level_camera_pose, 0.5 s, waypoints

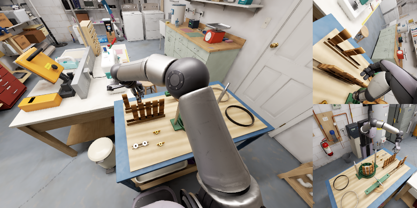R -91 412 430, 31 92 -24, 13 21 97, 36, tips 8 7 105, 18 56 105, 3 56 105, -8 34 56. Base. Head -16 47. Camera 1499, 0 73 68, 100 0 0
R477603357531592476513521597036t500500500i500500500m500500500r500500500 B500500500 E500500

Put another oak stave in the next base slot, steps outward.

R465615357549587492473524593036t500499499i500500499
